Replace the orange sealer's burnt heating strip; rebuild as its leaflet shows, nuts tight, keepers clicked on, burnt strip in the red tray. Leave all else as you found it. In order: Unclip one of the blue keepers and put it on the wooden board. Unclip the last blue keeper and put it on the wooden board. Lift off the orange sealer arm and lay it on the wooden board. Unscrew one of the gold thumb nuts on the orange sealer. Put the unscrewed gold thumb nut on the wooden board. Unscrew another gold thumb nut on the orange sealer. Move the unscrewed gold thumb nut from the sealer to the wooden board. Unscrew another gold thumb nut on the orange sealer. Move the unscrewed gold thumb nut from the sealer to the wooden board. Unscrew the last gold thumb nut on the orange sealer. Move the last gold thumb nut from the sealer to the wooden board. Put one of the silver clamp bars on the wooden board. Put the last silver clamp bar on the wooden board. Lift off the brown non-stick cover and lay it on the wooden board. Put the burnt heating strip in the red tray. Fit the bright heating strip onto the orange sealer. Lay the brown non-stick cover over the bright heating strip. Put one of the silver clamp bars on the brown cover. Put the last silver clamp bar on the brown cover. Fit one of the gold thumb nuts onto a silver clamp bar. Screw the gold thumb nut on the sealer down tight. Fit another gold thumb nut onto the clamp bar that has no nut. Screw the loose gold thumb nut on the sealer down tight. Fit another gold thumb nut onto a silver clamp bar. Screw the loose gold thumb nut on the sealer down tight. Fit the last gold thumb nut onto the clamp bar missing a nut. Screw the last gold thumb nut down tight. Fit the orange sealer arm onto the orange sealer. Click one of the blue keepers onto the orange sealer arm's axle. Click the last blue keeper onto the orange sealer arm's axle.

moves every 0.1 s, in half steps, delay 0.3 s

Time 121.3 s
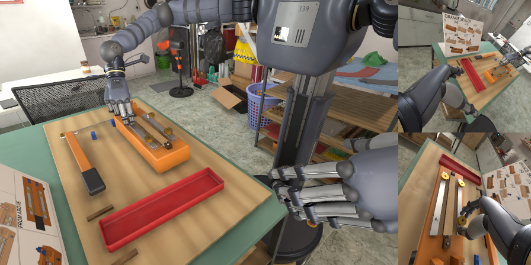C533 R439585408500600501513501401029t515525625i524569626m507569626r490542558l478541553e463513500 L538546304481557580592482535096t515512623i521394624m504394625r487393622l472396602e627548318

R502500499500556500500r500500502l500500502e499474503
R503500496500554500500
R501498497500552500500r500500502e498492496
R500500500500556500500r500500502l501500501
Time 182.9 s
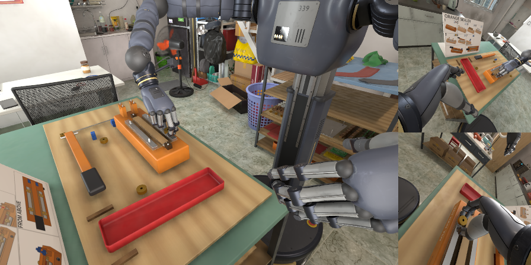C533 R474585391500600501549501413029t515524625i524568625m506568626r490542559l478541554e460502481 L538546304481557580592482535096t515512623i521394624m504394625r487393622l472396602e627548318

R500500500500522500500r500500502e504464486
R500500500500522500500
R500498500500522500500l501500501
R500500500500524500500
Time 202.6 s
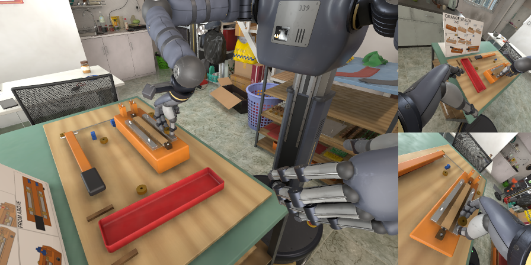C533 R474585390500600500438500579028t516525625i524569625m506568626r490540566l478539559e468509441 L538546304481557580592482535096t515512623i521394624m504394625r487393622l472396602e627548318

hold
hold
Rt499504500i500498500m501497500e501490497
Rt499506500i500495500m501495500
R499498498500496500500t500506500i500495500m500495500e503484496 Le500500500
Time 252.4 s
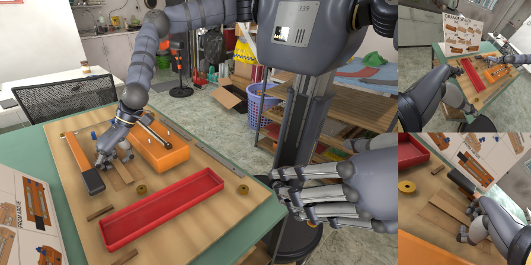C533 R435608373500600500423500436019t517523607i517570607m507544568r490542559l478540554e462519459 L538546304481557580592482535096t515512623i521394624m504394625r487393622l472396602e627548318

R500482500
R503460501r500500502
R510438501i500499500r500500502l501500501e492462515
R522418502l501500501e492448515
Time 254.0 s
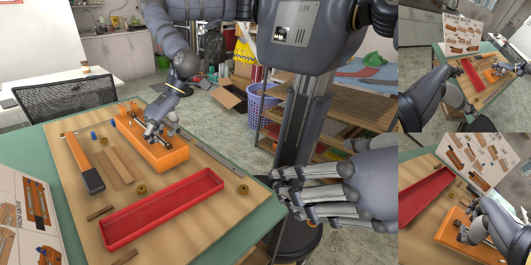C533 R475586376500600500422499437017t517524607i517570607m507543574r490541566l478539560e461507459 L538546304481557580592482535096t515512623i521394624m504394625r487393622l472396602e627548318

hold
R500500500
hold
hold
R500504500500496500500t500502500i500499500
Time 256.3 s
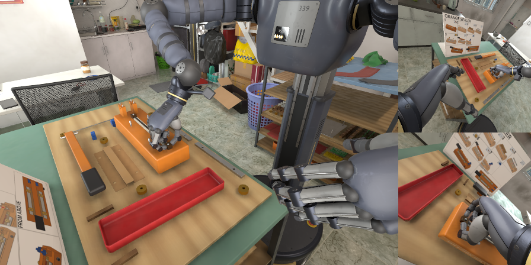C533 R475592376500600500427500432005t518531607i519559609m506543574r490540566l479539560e461511460 L538546304481557580592482535096t515512623i521394624m504394625r487393622l472396602e627548318

Rt502525484i502477481m500500497r500500497
Rt502527482i500474479m500500497r500500497l501501497
Ri505474480m500500497
Rt505526482m500500497r500500497l500500498
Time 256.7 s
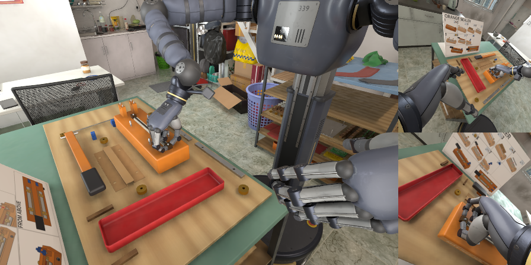C533 R475592376500600500427500432003t517533606i520559608m506543571r490540563l479539557e461511460 L538546304481557580592482535096t515512623i521394624m504394625r487393622l472396602e627548318

R498500501501500502500m500500497r500501497l500500498
R500500500505500504500
R500500500508500507500m500500497r500501497l500501498
R502498499512500509500e509486466
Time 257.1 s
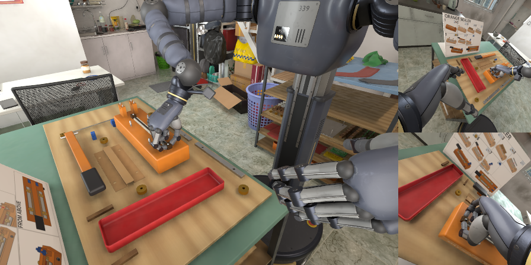C533 R475592376500600500427500432003t517533607i518559609m506543567r490540560l479540554e461511460 L538546304481557580592482535096t515512623i521394624m504394625r487393622l472396602e627548318

R501498497516500512500
R501498497515500510500m500501498r500501499l500501499
R501498502512500509500
R499496503509500509500
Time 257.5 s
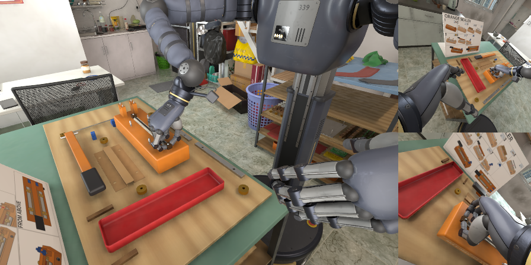C533 R475592376493599509427501432003t518533607i518559609m506543564r490541557l478541552e463509454 L538546304481557580592482535096t515512623i521394624m504394625r487393622l472396602e627548319

R499498503508500507500
R497498504507500505500
R497494504507500505500
R497486504
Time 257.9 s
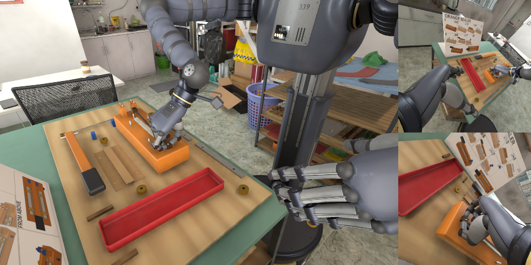C533 R475592376487598516427501432003t518533607i518559609m506544563r490542556l478542551e464508449 L538546304481557580592482535096t515512623i521394624m504394625r487393622l472396602e627548319

R496478502497500499500
R498472501493500495500
R499470503492500493500
R500476500492500493500
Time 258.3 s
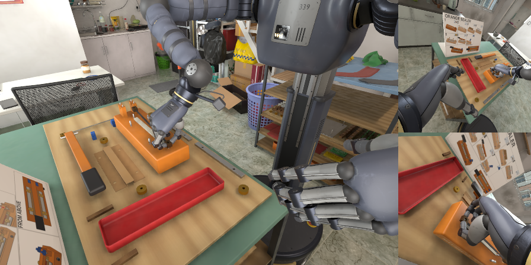C533 R475589376485597518427502432003t519533607i518559609m506544563r490542556l478542551e464506448 L538546304481557580592482535096t515512623i521394624m504394625r487393622l472396602e627548319

R500484500494500494500
R502492499
Re500492500
hold
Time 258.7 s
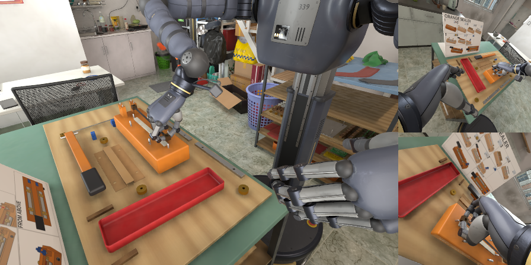C533 R475584376490599513427502432003t519533607i518559609m506544563r490542556l478542551e463504453 L538546304481557580592482535096t515512623i521394624m504394625r487393622l472396602e627548319

hold
hold
R504496498500496500500
R510492493500486500500
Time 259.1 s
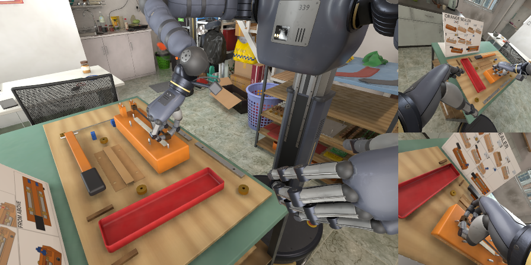C533 R475584376490599513427502432003t519533607i518559609m506544563r490542556l478542551e463503453 L538546304481557580592482535096t515512623i521394624m504394625r487393622l472396602e627548319

R521488484501466497500
R534486475500446496500e498482513
R545488466502430495500e499480507
R551496463503418494500e503484496
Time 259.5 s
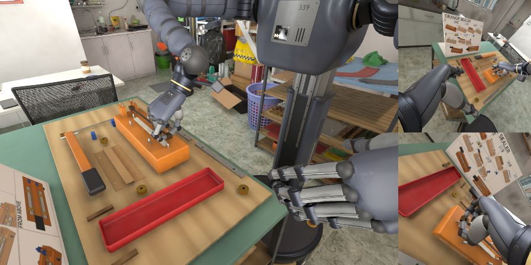C533 R478582374489599512437502422003t519533607i518559609m506544563r490542556l478542551e463502454 L538546304481557580592482535096t515512623i521394624m504394625r487393622l472396602e627548319

R553498460503414494500e506478485
R553502460504416495500e515474465
R548510463504426495500e519474456
R541516466503436496500e520488453
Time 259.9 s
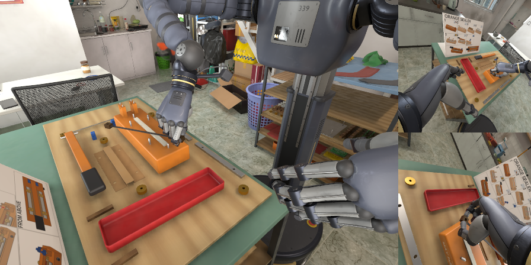C533 R488581366488599507491506401003t519533607i518559609m506544563r490542556l478542551e464498453 L538546304481557580592482535096t515512623i521394624m504394625r487393622l472396602e627548319

R537520468504440498500e513520461
R537530471504440498500e509556466
R532532476504446498500
R523522483502462499500
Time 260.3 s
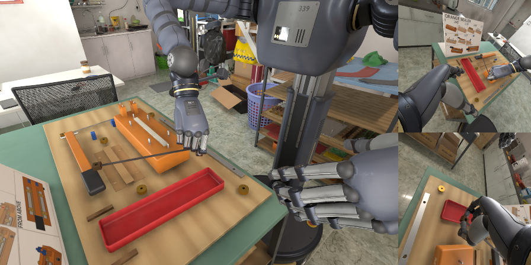C533 R498584358487599504542510410003t519533607i518559609m506544563r490542556l478542551e467497443 L538546304481557580592482535096t515512623i521394624m504394625r487393622l472396602e627548318

R513510491500480500500
hold
hold
R498500501500500500500
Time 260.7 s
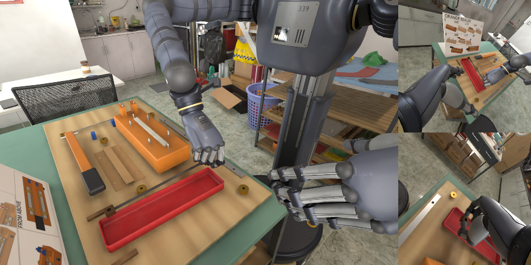C533 R503589354487599503566511426003t519533607i518559609m506544563r490542556l478542551e469507438 L538546304481557580592482535096t515512623i521394624m504394625r487393622l472396602e627548318

hold
hold
hold
hold
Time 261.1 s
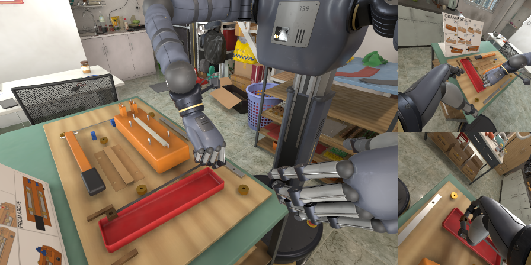C533 R503589354487599502567511426003t519533607i518559609m506544563r490542556l478542551e469508438 L538546304481557580592482535096t515512623i521394624m504394625r487393622l472396602e627548318

R498504501
R498512501499498503500
R497524499497498504500
R497534499497500504500
R498538501
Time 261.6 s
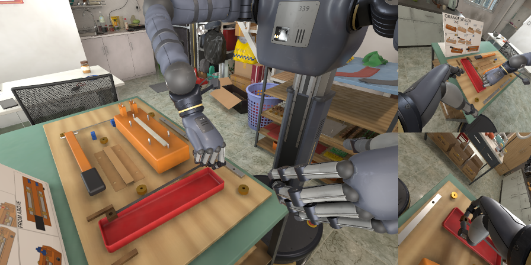C533 R503590354486599502567511427003t519533607i518559609m506544563r490542556l478542551e469508438 L538546304481557580592482535096t515512623i521394624m504394625r487393622l472396602e627548318

R500536500
R500530500e505516493
R500522500e504510495
R500516500e502508499
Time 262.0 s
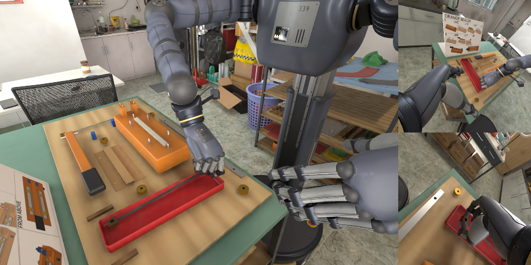C533 R502598354485599501567511427003t519533607i518559609m506544563r490542556l478542551e470513437 L538546304481557580592482535096t515512623i521394624m504394625r487393622l472396602e627548318

R500510500e500506500
hold
R500498500
hold
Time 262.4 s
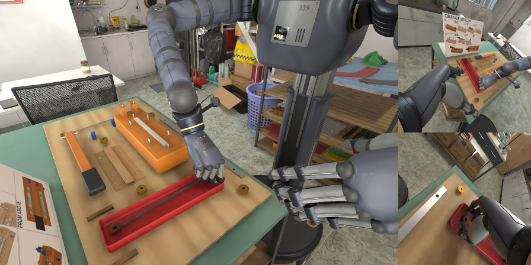C533 R502603354485599501567511427003t519533607i518559609m506544563r490542556l478542551e470516436 L538546304481557580592482535096t515512623i521394624m504394625r487393622l472396602e627549318

hold
Rt502526481i506474481m500501500r499501499
hold
hold
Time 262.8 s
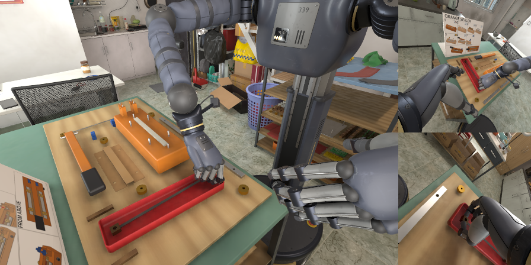C533 R502602354485599501567511427003t519533607i518559609m506544563r490542556l478542551e470515436 L538546304481557580592482535096t515512623i521394624m504394625r487393622l472396602e627549318

Rt501514492i503485492
Rt501500500i500499500m500499500r501500500
Rt500498500i500501500
Rt501497500i500503499
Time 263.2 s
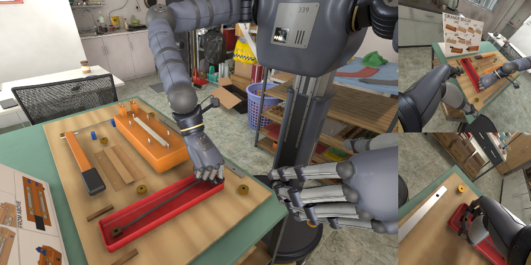C533 R502602353485599501567511427004t518533607i518559609m506545563r489543556l478542551e470515436 L538546304481557580592482535096t515512623i521394624m504394625r487393622l472396602e627549318

Rt500496500i499504499
Rt500496499i500506499m500500503r499499502l500499501
Rt499498499i500504499m500499506r500497503l500500503
Ri500501500m500500506r500498506l500499504
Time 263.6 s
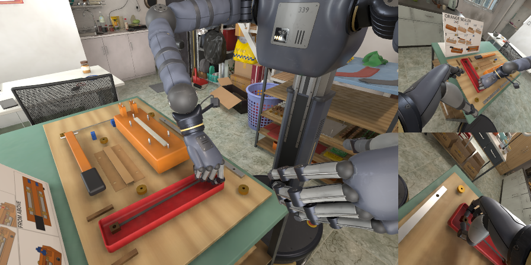C533 R502602353485599501567511427008t519530607i518562608m506544563r491543556l478542551e470515436 L538546304481557580592482535096t515512623i521394624m504394625r487393622l472396602e627549318

Rt499501500m500500506r500499504
Rm500500505l501498504
R500496500m500500504r500500502
R500490500r500499503l501499503
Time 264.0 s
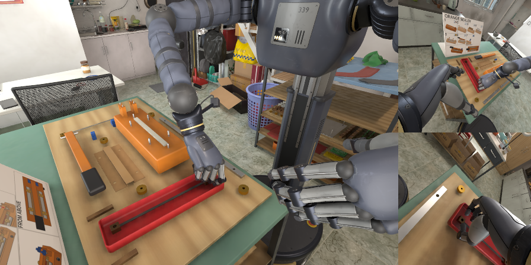C533 R502602353485599501567511427012t518528606i518565608m506544570r490540561l478541555e470515436 L538546304481557580592482535096t515512623i521394624m504394625r487393622l472396602e627549318

R494478506499504498500r500500502
R483464514499514498500m500500501r500500502l500500502
R462458527499530498500l500500501e483442532 Le498500501
R440460541499550498500r500500502e479428545
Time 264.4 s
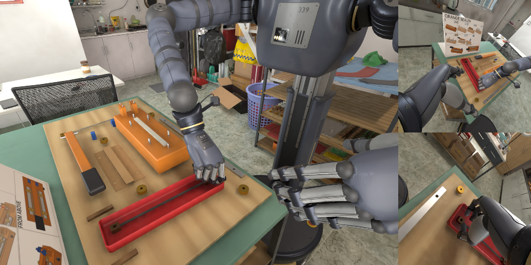C533 R502600354485599501566511426011t517529607i518565608m506544573r490540564l479539559e470514437 L538546304481557580592482535096t515512623i521394624m504394625r487393622l472396602e627549318

R427464553499562498500e475444563
R420464559498566496500e474468578
R418466558498568496500
R418466558500568496500
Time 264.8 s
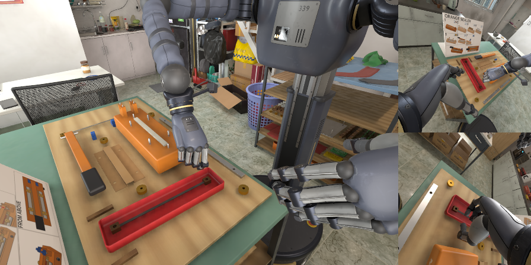C533 R490591362487599505537509408011t517529607i518565608m506544574r490540566l479539560e465501448 L538546304481557580592482535096t515512623i521394624m504394625r487393622l472396602e627548319

R418470558500568496500
R416476559499570498500e492496573
R415486562497572499500e496500559
R413494563497572499500
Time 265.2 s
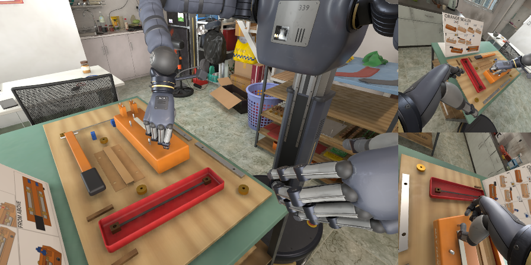C533 R472584376494599508487507401011t517529607i518565608m506544574r490540566l479539560e461498466 L538546304481557580592482535096t515512623i521394624m504394625r487393622l472396602e627548319

R413498563497572499500
R415500562497572499500
R415500562498572501500e502504524
R413502563498572501500e502502520
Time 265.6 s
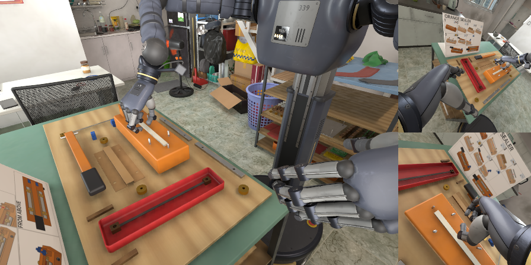C533 R453582390500600507437505423011t517529607i518565608m506544574r490540566l479539560e460500479 L538546304481557580592482535096t515512623i521394624m504394625r487393622l472396602e627548319

R415504562498570501500e500508513
R415512562498568501500e499512503
R415520562499568503500e499514498
R419528560499570503500e498520488
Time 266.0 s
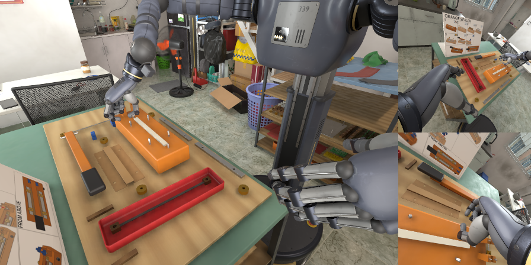C533 R434582404503600504406504467011t517529607i518565608m506544574r490540566l479539560e460501485 L538546304481557580592482535096t515512623i521394624m504394625r487393622l472396602e627548319

R422538558499570503500e496524472
R423544555500566504500
R425546554502564504500
R426546556499564503500
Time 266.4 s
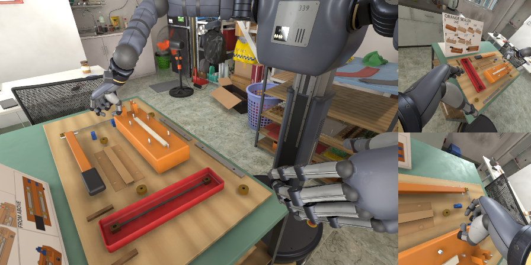C533 R416588417503600501402503521011t517529607i518565608m506544574r490540566l479539560e460505482 L538546304481557580592482535096t515512623i521394624m504394625r487393622l472396602e627548319

R432542551499558503500
R440538544499550503500
R455528531499538503500
R476514518501522502500
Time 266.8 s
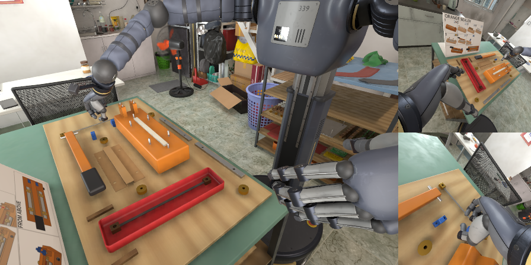C533 R399598429502600500423501564011t517529607i518565608m506544574r490540566l479539560e460515473 L538546304481557580592482535096t515512623i521394624m504394625r487393622l472396602e627549319

R490504507501510502500
R497502504
hold
hold
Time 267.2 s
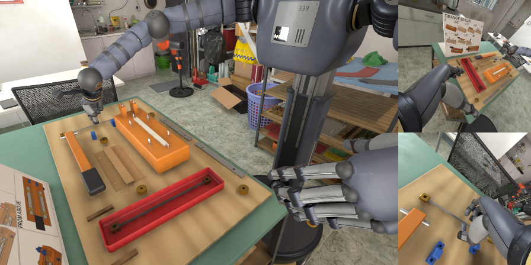C533 R393602434501600499437501578011t517529607i518565608m506544574r490540566l479539560e461521467 L538546304481557580592482535096t515512623i521394624m504394625r487393622l472396602e627549319

hold
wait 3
R500504500t500502499i500498499
R501510502t501507498i501493497m500500498r500501498l500500498
R503518501501498502500t500503499i500497499m499500500r500500499l501500500
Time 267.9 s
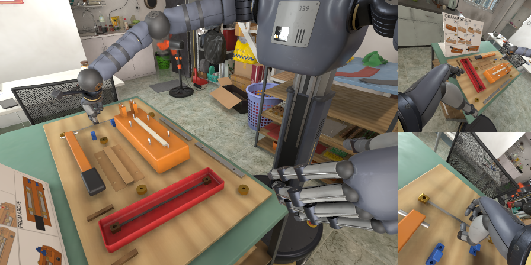C533 R392602434500600499437501578011t517529607i518565608m506544574r490540566l479539560e461521467 L538546304481557580592482535096t515512623i521394624m504394625r487393622l472396602e627549319

R503524501t501506498i501494498m500500498r500500498l500500498
R503522501t500498501i500500501m500500501r500500501l500500501e501510488
R500514500i500502501e501504488
hold
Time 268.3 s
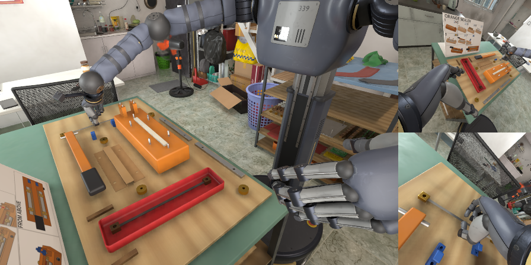C533 R393606434500600500436500577003t518534605i518560606m506543573r490540565l479539559e462523466 L538546304481557580592482535096t515512623i521394624m504394625r487393622l472396602e627549319

hold
hold
Rt500504500i500496500
hold
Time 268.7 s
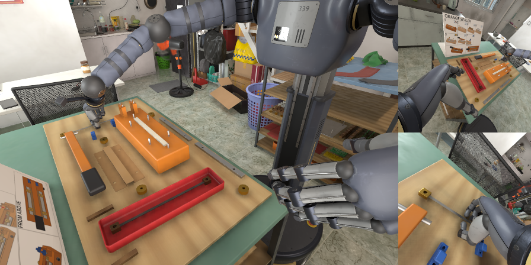C533 R393608434500600500436500577006t518531606i518562607m506543574r490540566l479539560e462523464 L538546304481557580592482535096t515512623i521394624m504394625r487393622l472396602e627549318

Ri500495500
Rt500503500i501495500
Ri501495500
Ri501495500
Rt500498500i500499500
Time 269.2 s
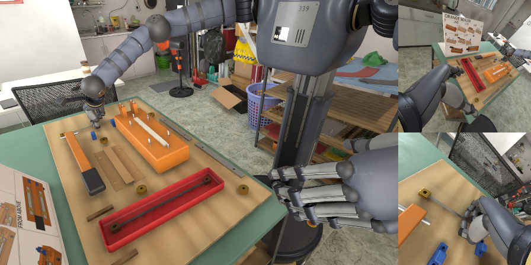C533 R393608434500600500436500577000t518536606i519557608m506543574r490540566l479539560e462523465 L538546304481557580592482535096t515512623i521394624m504394625r487393622l472396602e627549318

Rt500501498i500498498m500500499r500500499l500500499
Rt500504497i500497497m500500497r500500497l501500497
Rt501505497i501496497
Rm500500497r500500497l501501497
R500498500t501505498i501495498m500500497r500500497l501500498
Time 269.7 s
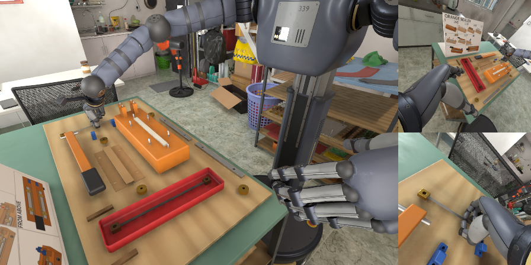C533 R393608434500600500436500577000t518536605i519554607m506544573r490540565l479539558e462523465 L538546304481557580592482535096t515512623i521394624m504394625r487393622l472396602e627549319

R500494500m500500497l500500498
R500488500t500503500i500497499m500500497r500500497l500500498
R500484500t500502500i500498500m500500497
R500478500m500501498r499501498l500501499
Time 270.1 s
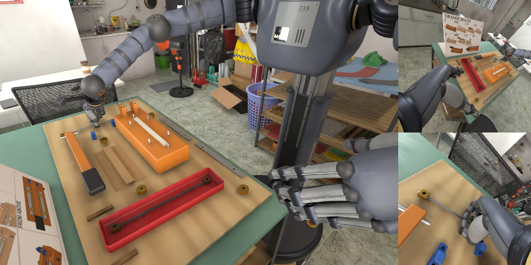C533 R393607434499600500436500577000t518538605i520552607m506544569r491540561l479539555e462523465 L538546304481557580592482535096t515512623i521394624m504394625r487393622l472396602e627549319

R501474502t500503499i500497499
R501478502
R500486500
hold
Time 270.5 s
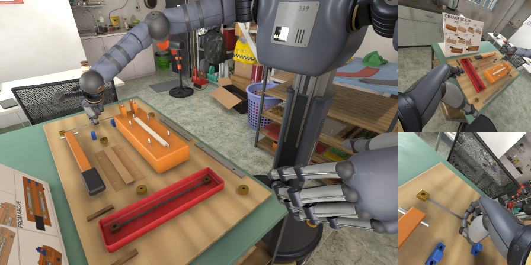C533 R393603434499600500436500577000t518538606i519552608m506544566r490541559l479540553e461520467 L538546304481557580592482535096t515512623i521394624m504394625r487393622l472396602e627549318

Ri501496498m500500501r500501501l500500501
hold
hold
hold
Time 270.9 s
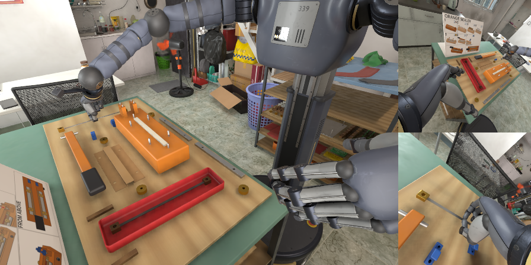C533 R393601434499600500436500577000t518538606i519552608m506544566r490541559l478541554e461519468 L538546304481557580592482535096t515512623i521394624m504394625r487393622l472396602e627549319

R502492499
R505480497500496500500
R512456493500492500500
R523436488500486500500
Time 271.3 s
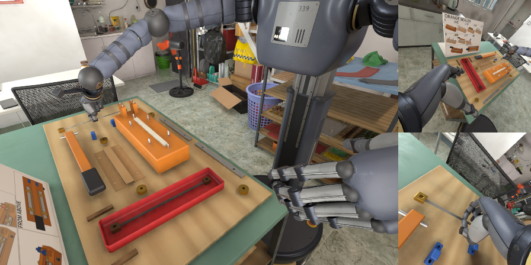C533 R393601434500600500436500577000t518538606i520552608m506544567r490542560l478541554e461519468 L538546304481557580592482535096t515512623i521394624m504394625r487393622l472396602e627549319

R539420479500478500500e494440544
R555418471501470497500
R569436460501452497500
R583460453499438498500
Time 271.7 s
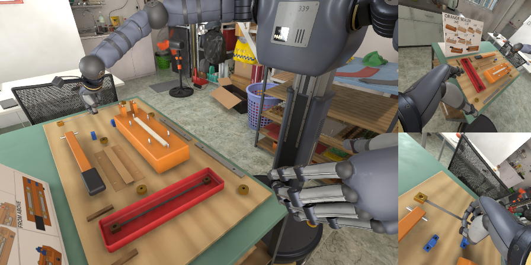C533 R398587431499600500428499570000t518538606i520552608m506544567r490542560l478541554e460509476 L538546304481557580592482535096t515512623i521394624m504394625r487393622l472396602e627549319

R591480449499434498500e505476538
R594494447500434500500e505484529
R596500446502434499500e503490519
R596502446501434497500e502494512
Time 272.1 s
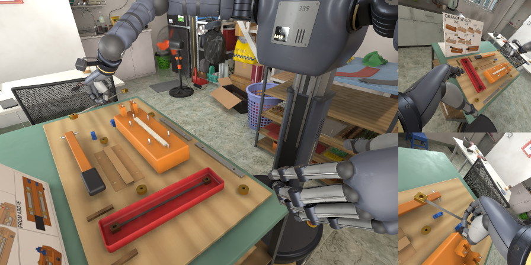C533 R416577421500600500406500533000t518538606i520552608m506544567r490542560l478541554e460501486 L538546304481557580592482535096t515512623i521394624m504394625r487393622l472396602e627549318

R596500446499434498500e502494508
R594500447499434498500
R594502447499434498500
R590508447499438498500
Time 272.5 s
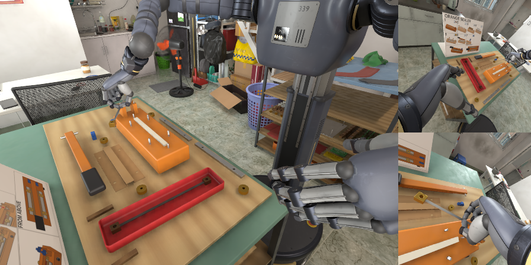C533 R437577409500600501401500483000t518538606i520552608m506544567r490542560l478541554e461499489 L538546304481557580592482535096t515512623i521394624m504394625r487393622l472396602e627549319

R564530463499456498500e497512481
R537552480499476498500e496518480
R514546492
R502526499
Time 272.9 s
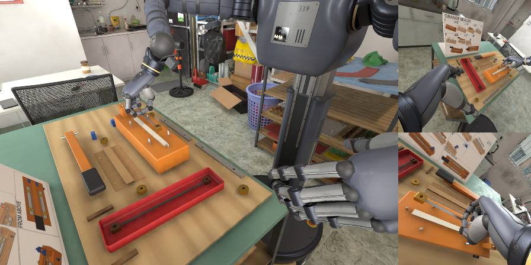C533 R455580398500600501418500442000t518538606i520552608m506544567r490542560l478541554e461501486 L538546304481557580592482535096t515512623i521394624m504394625r487393622l472396602e627549318

hold
R500502500
R500500500
hold
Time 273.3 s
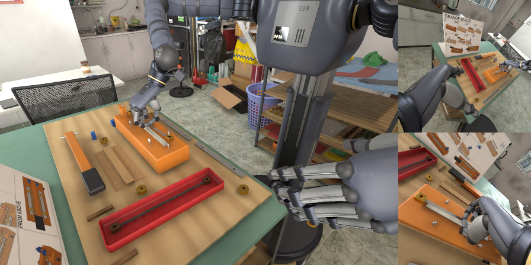C533 R457587397501600500420501439000t518538606i520552608m506544567r490542560l478541554e460504484 L538546304481557580592482535096t515512623i521394624m504394625r487393622l472396602e627549319

hold
hold
Rt501503500
hold
hold
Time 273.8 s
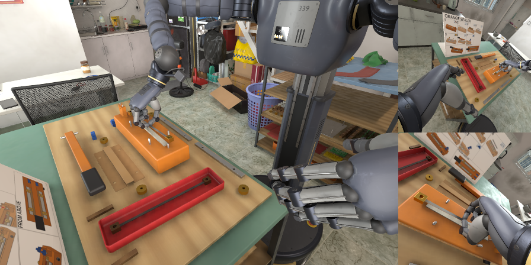C533 R457587397501600500420501440000t518538606i520552608m506544567r490542560l478541554e460504484 L538546304481557580592482535096t515512623i521394624m504394625r487393622l472396602e627549319

R500500500501502502500
R500498500502506504500
R501498502504508503500t500504498i500496498
R501498502504508503500
